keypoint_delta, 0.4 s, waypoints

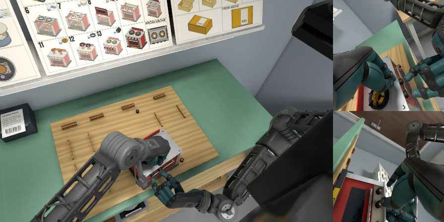R 36 682 254, -66 -4 75, -69 -34 -64, 17, tips 15 24 124, 15 69 125, 6 44 74, -10 40 66. L 28 658 302, 4 100 4, -77 5 -64, 0, tips 15 -42 123, 24 -48 125, 6 -49 124, -10 -42 58. Base. Camera 798, 7 79 61, 100 -9 0

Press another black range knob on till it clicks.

R500500502504502503497499497t500500500i500500500m500500500r500500500 L502514500500499499500499499t500495499i499502499m500502499r500500500 B500500500
